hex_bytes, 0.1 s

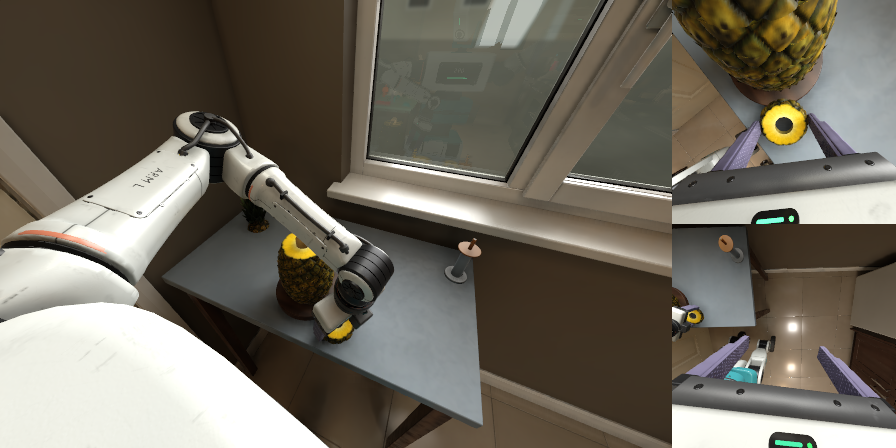R 417 110 44, 0 100 0, 84 0 -54, 128. L 1 502 250, -16 96 21, 80 -1 61, 86. Base. Head 33 40. Camera 523, 0 64 77, 100 0 0

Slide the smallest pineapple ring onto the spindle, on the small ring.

8008008008008008000007F580976880679980155C800800800800800
